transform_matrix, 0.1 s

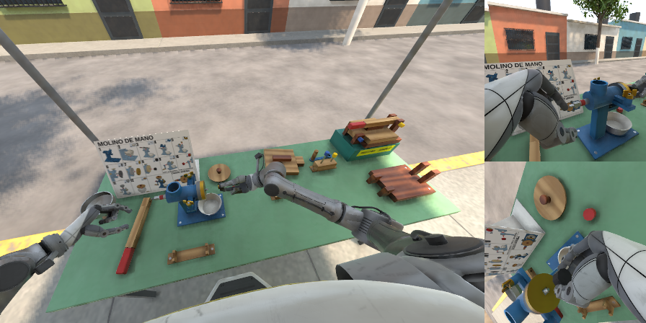R 513 -8 168, -1 100 -3, 35 -3 -94, 22, tips 16 32 133, 26 71 135, 7 70 135, -11 47 60. L 422 334 212, 17 -67 -72, -93 13 -34, 20, tips 14 -25 134, 17 -76 135, 7 -47 80, -10 -43 71. Base. Head -12 49. Camera 130 -14 759, 64 -13 -75, -20 -98 0
right matrix: 0.937 0.349 -0.011 0.513 0.022 -0.026 0.999 -0.008 0.349 -0.937 -0.032 0.168; gripper: 0.022; thumb: 0.016 0.032 0.133; index: 0.026 0.071 0.135; middle: 0.007 0.070 0.135; ring: -0.011 0.047 0.060
left matrix: -0.326 -0.930 0.171 0.422 -0.728 0.132 -0.673 0.334 0.603 -0.344 -0.720 0.212; gripper: 0.020; thumb: 0.014 -0.025 0.134; index: 0.017 -0.076 0.135; middle: 0.007 -0.047 0.080; ring: -0.010 -0.043 0.071
base: 0.000 0.000 0.000
head: -0.201 0.852

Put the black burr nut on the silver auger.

right matrix: 0.940 0.342 0.000 0.511 0.002 -0.008 1.000 0.022 0.342 -0.939 -0.008 0.169; gripper: 0.007; thumb: 0.015 0.054 0.126; index: 0.024 0.059 0.131; middle: 0.007 0.060 0.131; ring: -0.011 0.046 0.060
left matrix: -0.327 -0.929 0.171 0.422 -0.728 0.132 -0.672 0.334 0.602 -0.345 -0.720 0.211; index: 0.016 -0.075 0.135; ring: -0.011 -0.043 0.071
head: -0.200 0.853
